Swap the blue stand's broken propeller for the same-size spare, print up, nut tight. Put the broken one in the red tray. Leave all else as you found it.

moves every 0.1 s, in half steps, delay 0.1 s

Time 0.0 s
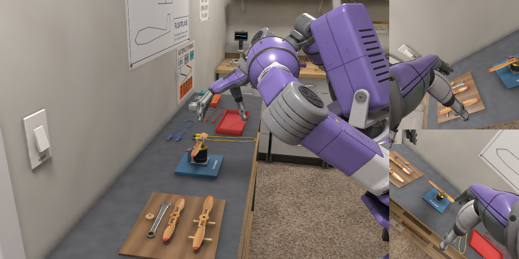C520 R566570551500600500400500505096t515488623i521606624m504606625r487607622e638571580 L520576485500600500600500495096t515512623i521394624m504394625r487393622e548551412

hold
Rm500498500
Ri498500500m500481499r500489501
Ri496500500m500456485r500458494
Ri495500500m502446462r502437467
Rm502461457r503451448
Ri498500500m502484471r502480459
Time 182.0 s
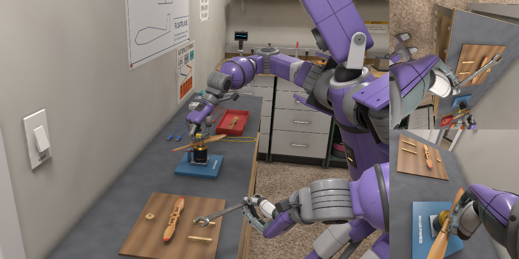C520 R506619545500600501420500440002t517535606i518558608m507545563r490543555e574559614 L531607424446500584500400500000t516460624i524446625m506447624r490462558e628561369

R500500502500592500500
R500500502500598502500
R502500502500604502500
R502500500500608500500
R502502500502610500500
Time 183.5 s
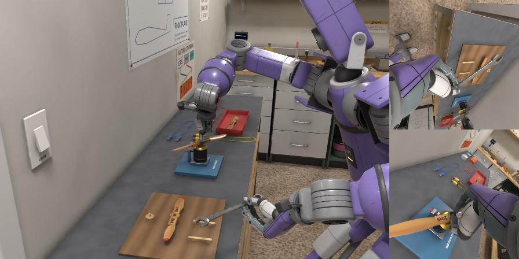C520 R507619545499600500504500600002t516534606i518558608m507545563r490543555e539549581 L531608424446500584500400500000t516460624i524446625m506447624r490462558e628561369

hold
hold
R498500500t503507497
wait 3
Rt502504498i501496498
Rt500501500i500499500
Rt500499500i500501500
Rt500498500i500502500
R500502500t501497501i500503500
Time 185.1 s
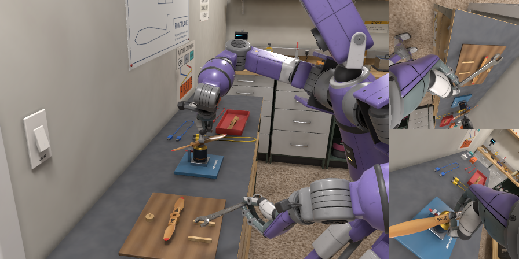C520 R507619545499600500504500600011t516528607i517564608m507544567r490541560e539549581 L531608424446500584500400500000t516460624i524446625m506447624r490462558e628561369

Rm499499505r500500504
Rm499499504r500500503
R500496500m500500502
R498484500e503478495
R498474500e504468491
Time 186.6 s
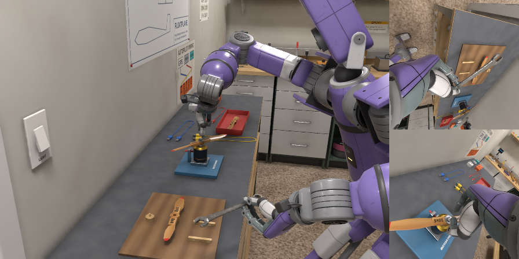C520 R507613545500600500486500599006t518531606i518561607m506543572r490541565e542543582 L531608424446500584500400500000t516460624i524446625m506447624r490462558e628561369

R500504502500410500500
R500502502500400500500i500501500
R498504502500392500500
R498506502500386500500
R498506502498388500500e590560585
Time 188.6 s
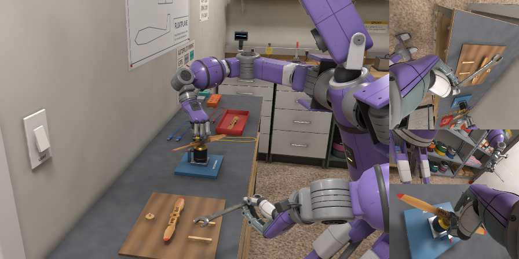C520 R506618544499600499560500420008t517530606i518563608m506543574r490540566e553562600 L531608424446500584500400500000t516460624i524446625m506447624r490462558e628562369

R502504500504384499500
R500504500504386501500e455488432
R502508502504390501500
R502504502504398501500e473480453
R500502502504412501500e485474467
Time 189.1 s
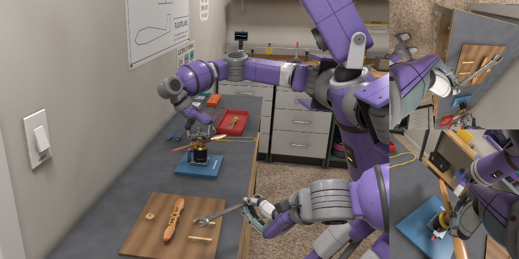C520 R506619544500600499600500510008t517530606i518563608m506543574r490540566e538560583 L531608424446500584500400500000t516460624i524446625m506447624r490462558e628562369

R500500502502436502500e491476479
R500502502502458500500
R500500502502480500500e499490494
hold
hold
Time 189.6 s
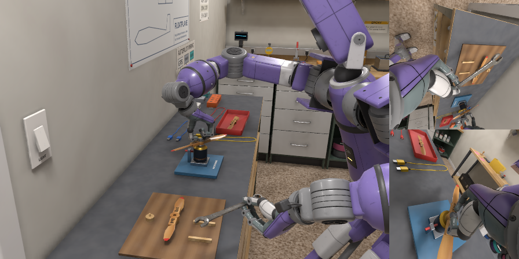C520 R506619544500600500586500551008t517530606i518563608m506543574r490540566e536555577 L531608424446500584500400500000t516460624i524446625m506447624r490462558e628562369

R500502500500500500500
hold
hold
Rt500504500i500496500
Rt500505500i500495500
hold
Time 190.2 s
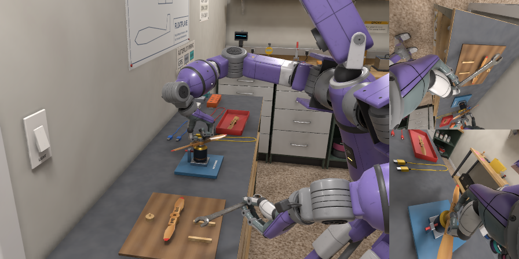C520 R506619544500600500586500551007t517531606i518563608m506543574r490540566e536555577 L531608424446500584500400500000t516460624i524446625m506447624r490462558e628562369

Ri500495500
Rt500498500i500499500
Rt501501499i501496498m500500499r500501499
R500500500t501504497i501494496m500500497r500500497
Rt501506497i502493496r500500497
Rt501507497i502492496m500500497r500500497
R500500500500506500500m500500497r500500497
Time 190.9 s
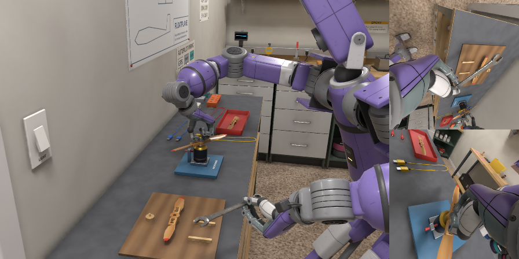C520 R507619544500600500586500551002t518535605i518559608m507543571r490540563e536555578 L531608424446500584500400500000t516460624i524446625m506447624r490462558e628562369

R500500500500514500500i501491496m500500497r500500497
R500500500500532500500m500500497r500500497
R500500500500552500500m500500497r500501497e504502509
R500502498500574500500
R498502498500594500500m500500497r500501498
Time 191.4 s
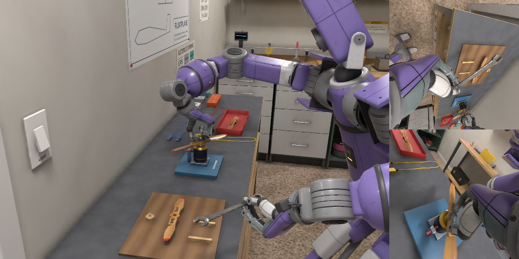C520 R507619544500600500595500530002t516534606i519558609m507543567r490540558e537555579 L531608424446500584500400500000t516460624i524446625m506447624r490462558e628562369

R498502498500606500500e526506545
R496502501498614502500
R497502503498614502500m500501499r500502499
R497504505498614500500e559506575
R495504505498616500500
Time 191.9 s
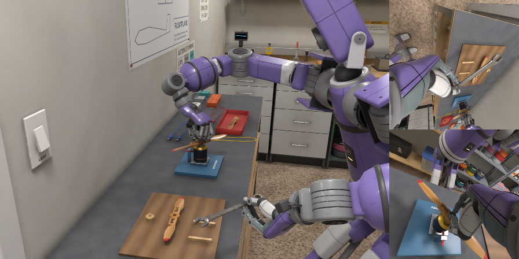C520 R506619544499600501580501440001t516534606i519558608m507544564r490542556e545557592 L531608424446500584500400500000t516460624i524446625m506447624r490462558e628561369

R497504507498616500500e578500575
R499502506498618500500
R501502506498614500500
R501502506498600502500
R501502504498590502500e558502532
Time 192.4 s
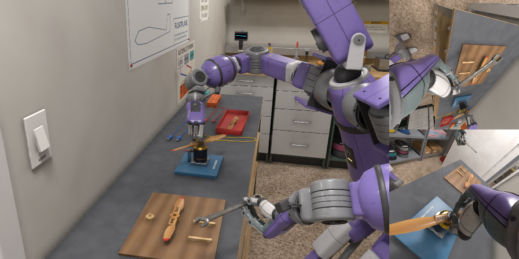C520 R505619544501600501488501401002t516535605i519558608m507544563r490543556e564558609 L531608424446500584500400500000t516460624i524446625m506447624r490462558e628562369

R503502503500584502500
R504504501500582500500
R506504501498580500500t505507497i501493496m500501499e521518510 Le500498500
R508502498500582502500
R507502496500588502500
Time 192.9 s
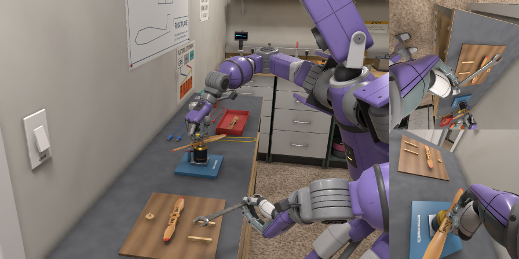C520 R505619546501600500422501438001t514535605i519557608m507545563r490543556e574559614 L531608424446500584500400500000t516460624i524446625m506447624r490462558e628561369

R507502494500594502500t504506497
R508502492500602502500t504507497i501493496
R508500490500610502500
R506498489502612502500
R504498489502614502500e400482417
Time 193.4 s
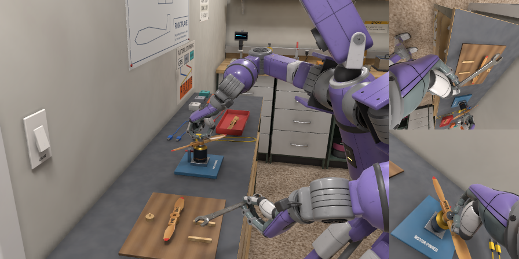C520 R506619547501600499403501523000t513539604i519555606m507545562r490543556e564558609 L531607424446500584500400500000t516460624i524446625m506447624r490462558e628561369

R501498487502612502500t506504499i501494498e410484413
R501498485502610500500e421474409
R499498486502600500500t506504500i501494498e439460415
R497498486504590499500i501493497e455456424 Le500498500
R495498489504568499500t506502500e469468443 Le500502500
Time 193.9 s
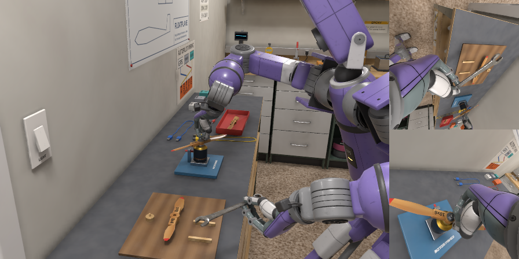C520 R508619547500600499468501595000t512543602i519553607m507545562r490543556e544552589 L531607424446500584500400500000t516460624i524446625m506447624r490462558e628561369

R494500489502546500500t506501500i501494498m500500501e482484465
R492500490500522502500t506499501i500496499m500499502r500499502
Rm500499503r500499503
Rt507500501i501495499m500499503
Ri501494498
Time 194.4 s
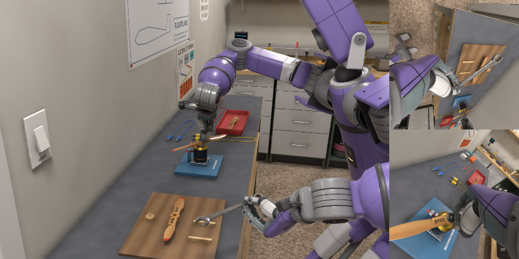C520 R508619546500600500505500600000t511544603i519553607m507544564r490542557e540548582 L531607424446500584501400500000t516460624i524446625m506447624r490462558e628561369

R498502498500500500500t506501500
R498502498t506502499i501493497m500501499r500500499
Rt506503498i501493496
Rt506504498i501492496m500501498r500500498
R500500500500500500500
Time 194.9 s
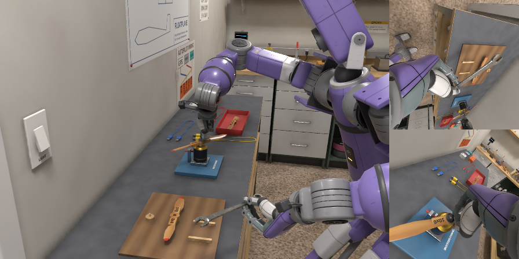C520 R508619547500600500506500600000t512543604i519551607m507545565r490542558e540548583 L531607424446500584500400500000t516460624i524446625m506447624r490462558e628561369

Rr500501499
R497500497t504505498i497494497m500500499
hold
hold
Rt505506497i499493496
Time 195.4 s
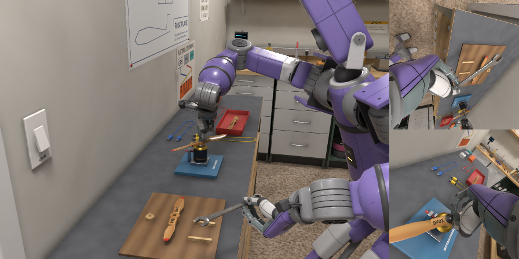C520 R508619547499600500507500600000t514544605i522550607m507545563r490543556e540548583 L531608424446500584500400500000t516460624i524446625m506447624r490462558e628561369

Rt505505497
R500500500500500500500t505504497i501495496
Rt505501499i501497498m500500501r500499501
Rm500499503r500499502
Ri498498498r500499503
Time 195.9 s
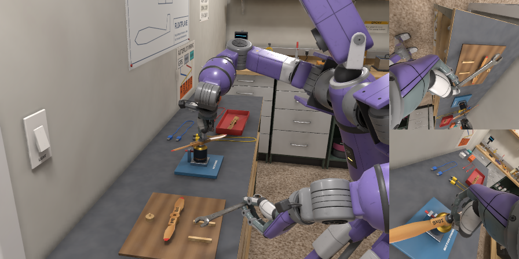C520 R509619547499600500507501600000t514543605i523550607m507545563r490543556e541548583 L531608424446500584500400500000t516460624i524446625m506447624r490462558e628561369

Rt504502498i500499498m500499503
Rt504500499i501500499r500499502
Rt503493501i500506500m500500504r500499503
Rt502487501i499513501m500500506r500499505
Rt502486502i499515501m500500506r500499505
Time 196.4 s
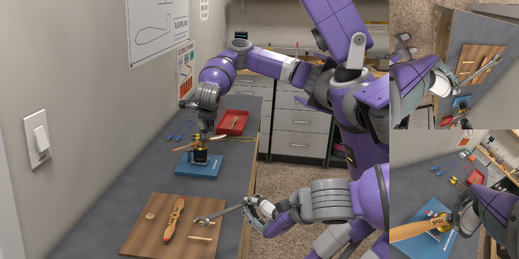C520 R509619547500600500507500600000t514542604i521552607m507544568r490541561e541548583 L531607424446500584500400500000t516460624i524446625m506447624r490462558e628561369

Rt503485504i499510501r500499504
Rt505488503i499504500
Rt506492502i498500500
Rt503499500
R497494497502498500500t500503500
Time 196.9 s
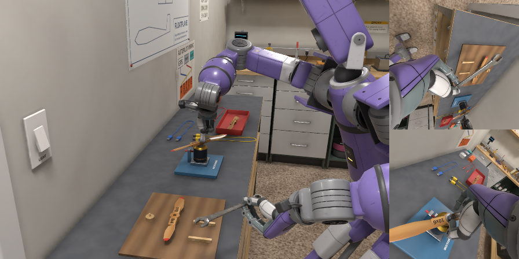C520 R508619547499600500507500600016t518524607i519566608m507544574r490540566e540548583 L531608423446500584500400500000t516460624i524446625m506447624r490462558e628561369

R492482490502496500500t499504499e496476482
R491474486e497466478
R494472491500498500500t499502500i499499500e502474489
R500478498
Rt500501500
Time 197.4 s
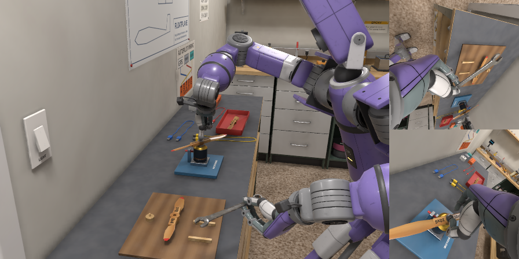C520 R507614545500600501505499600012t518528606i518566608m507544574r490540566e540543580 L531608424446500584500400500000t516460624i524446625m506447624r490462558e628561369

R500498500
hold
hold
R500478500
R498456502500494498500e513470503 L501500504
R502448518500472498500e530464526 L499498525498504498500
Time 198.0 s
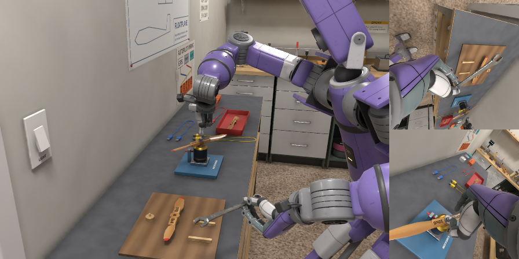C520 R507611545499600500504500600011t518529606i517565608m507544574r490540566e541542580 L531608424446500584500400500000t516460624i524446625m506447624r490462558e628561369

R504454536500448498500e547476555 L497498552496510499500
R507470550500430500500e562496581 L495498583493518497500
R506484558498416500500 L492500606493522497500
R506492558500412500500e589558610 L491500617495524497500
R506492558500412500500e601584605 L492498623496526499500
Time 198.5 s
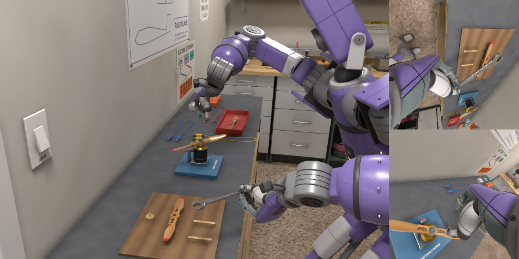C520 R508601554500600499456501590011t518529606i517565608m507544574r490540566e555539596 L530608440457504590499400504000t516460624i524446625m506447624r490462558e619566368

R507492562500412500500e619592597 L491498627498526498500
R507492562500412500500e625588577 L490500625500526498500
R507490562500410500500 L493500626502528500500
R507492560500414500500 L492502624502526502500e388538549
R508492556498418502500 L495502628504526501500e388534559
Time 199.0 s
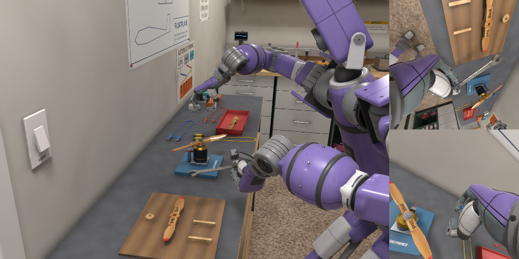C520 R510599570501600500404501530011t518529606i517565608m507544574r490540566e585560618 L530608474480506598499400506000t516460624i524446625m506447624r490462558e591580374

R506492548498430502500 L500502623504524501500e398530567
R504494536500446500500 L512506620504522501500e409528571
R501496524500462500500e515502503 L524504620503520503500
R501498512500480500500e509496502 L540508618501518504500
L550508616499516506500
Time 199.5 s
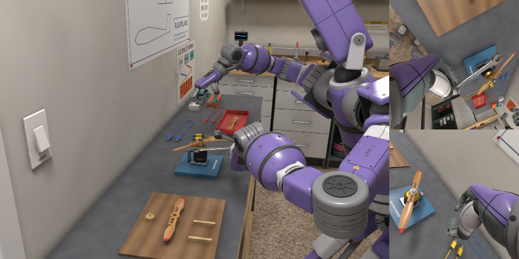C520 R511597581500600500404500473011t518529606i517565608m507544574r490540566e599569620 L533609507502502600501400502000t516460624i524446625m506447624r490462558e565587393

L557510610497516507500
R500500500500500500500 L555508603497514507500
L534516583499510504500
L510524557498508502500
L490526529
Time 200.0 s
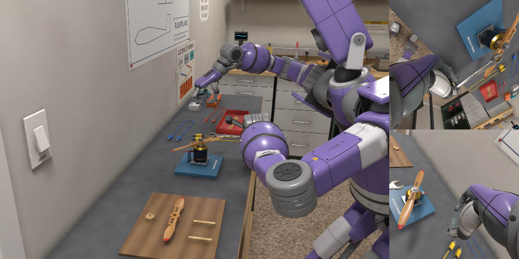C520 R511597582500600500405500470011t518529606i517565608m507544574r490540566e599568620 L546611535515504599506400503000t516460624i524446625m506447624r490462558e551592415

L479522505
L483514498
hold
hold
hold
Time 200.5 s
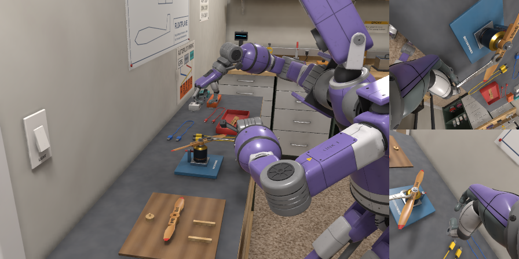C520 R511597582500600500405500470011t518529606i517565608m507544574r490540566e599569620 L544616538517504598507400503000t516460624i524446625m506447624r490462558e550595419

L498500498500500502500
L493502497501500504500
L491504496501500506500
L491504496499500506500
L489502496499500504500
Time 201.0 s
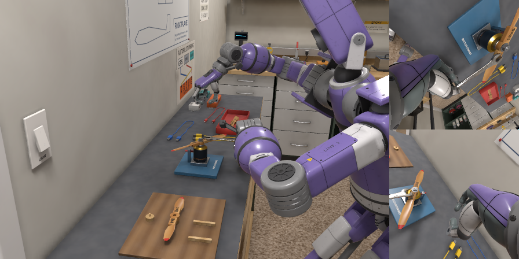C520 R511597582500600500405500470011t518529606i517565608m507544574r490540566e599569620 L542617538517504598510401503000t516460624i524446625m506447624r490462558e550595419

L489502498
L489502498
L490502500
L490504500
L492504500
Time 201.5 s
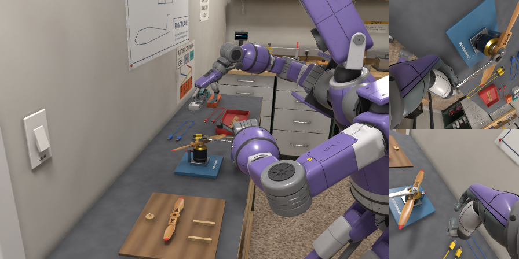C520 R511597582500600500405500470011t518529606i517565608m507544574r490540566e599569620 L539617538517505598511401503000t516460624i524446625m506447624r490462558e550594419

L492504500
L490502500
L490502500
L489502498
L489502498
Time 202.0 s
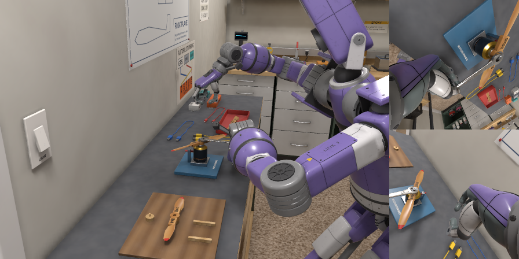C520 R511597582500600500405500470011t518529606i517565608m507544574r490540566e599569620 L537618538517505598511401503000t516460624i524446625m506447624r490462558e550595419

L489502498
L492500500
L494500501
hold
L500500500
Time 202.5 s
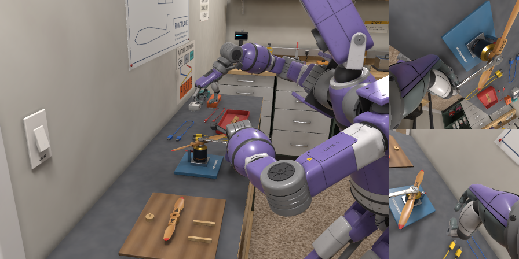C520 R511597582500600500405500470011t518529606i517565608m507544574r490540566e599569620 L535619537518505598511401503000t516460624i524446625m506447624r490462558e550595419

hold
hold
hold
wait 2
L498500498500502500500
L497500495500506500500
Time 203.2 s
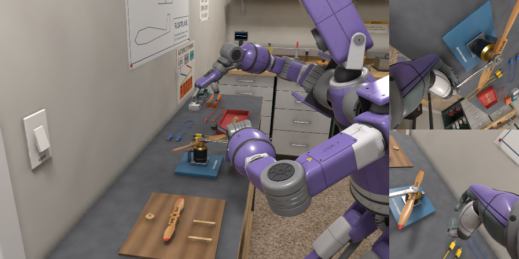C520 R511597582500600500405500470011t518529606i517565608m507544574r490540566e599569620 L536619537517505598511401503000t516460624i524446625m506447624r490462558e550595419

L494498491500510500500
L494498489500510500500
L494500489500510502500
L494500489500510502500
L494500489500512500500
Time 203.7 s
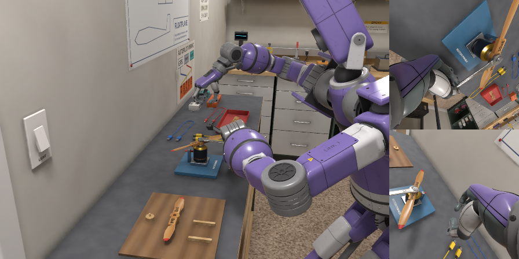C520 R511597582500600500405500470011t518529606i517565608m507544574r490540566e599569620 L535619535526505596512401502000t516460624i524446625m506447624r490462558e550594419

L494500489500512500500
L494500489500510500500
L492500490500510500500
L491500488500510500500
L491500488500510500500
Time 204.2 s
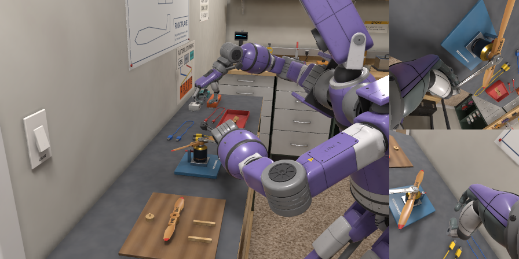C520 R511597582500600500405500470011t518529606i517565608m507544574r490540566e599569620 L534618532535505593512401501000t516460624i524446625m506447624r490462558e550595419

L491500488500512500500
L492500490500512500500
L492500490500510500500
L491500488500510500500
L489502488500510500500
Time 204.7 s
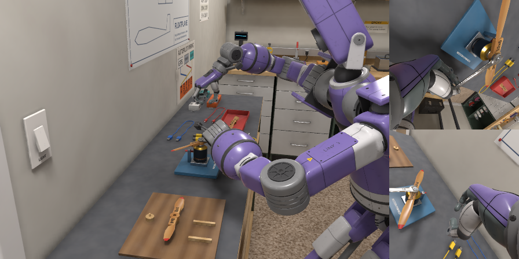C520 R511597582500600500405500470011t518529606i517565608m507544574r490540566e599569620 L533618530545505589511401500000t516460624i524446625m506447624r490462558e549595420

L489502488500510502500
L489500488500510502500
L490500490500508500500
L492500491500506500500
L492500490500506500500
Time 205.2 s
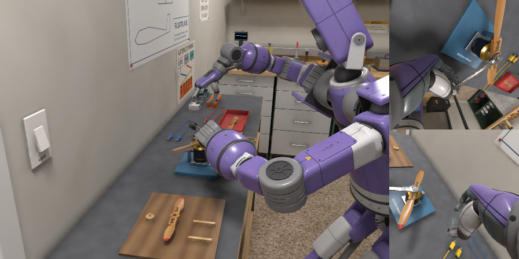C520 R511597582500600500405500470011t518529606i517565608m507544574r490540566e599569620 L531619528552505585511401499000t516460624i524446625m506447624r490462558e549594422

L492500490500506500500
L492500490500506500500
L492500491500506500500
L492500491500506500500
L490500492500506500500
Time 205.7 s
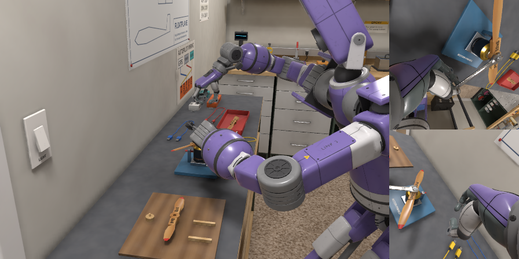C520 R511597582500600500405500470011t518529606i517565608m507544574r490540566e599569620 L530618526557505582511401498000t516460624i524446625m506447624r490462558e548594423

L490500490
L490500490500504500500
L490500490500506502500
L490500490498506502500
L490500490498506500500
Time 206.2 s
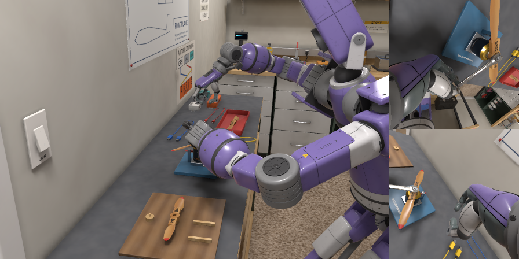C520 R511597582500600500405500470011t518529606i517565608m507544574r490540566e599569620 L529618525562505579511401497000t516460624i524446625m506447624r490462558e547594425

L490500492500506500500
L490500492500504500500
L490500492500504500500
L490500490500506500500
L490500492500506500500
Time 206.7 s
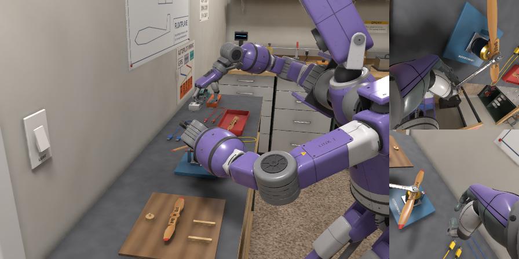C520 R511597582500600500405500470011t518529606i517565608m507544574r490540566e599569620 L528618524566505575511401497000t516460624i524446625m506447624r490462558e546593427

L500500500500500500500
L500500500
hold
hold
hold
